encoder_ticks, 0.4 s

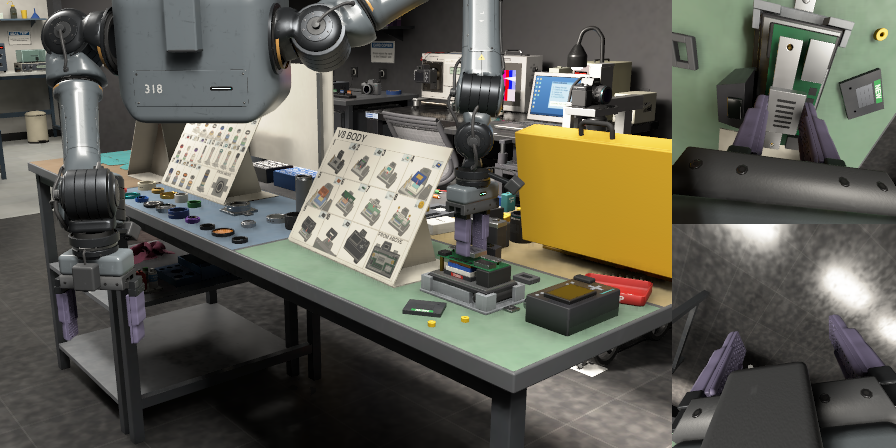R joints 25 -9 -30 83 15 -110 17, 511 -11 957, 0 0 -100, 0 -100 0, 94. L joints 25 126 -90 132 -25 -6 -41, 86 535 976, 0 1 -100, 72 -69 -1, 35. Torso joints 682. Base. Camera 1501 492 1393, -96 -15 -26, -15 99 -2
2332,1946,1707,2996,2220,797,2236,94,2332,3477,1023,3545,1761,1983,1579,35,682,0,0,2048

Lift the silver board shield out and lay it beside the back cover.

2333,1946,1707,2995,2220,798,2236,94,2341,3476,1168,3505,1640,2063,1639,0,683,0,0,2048
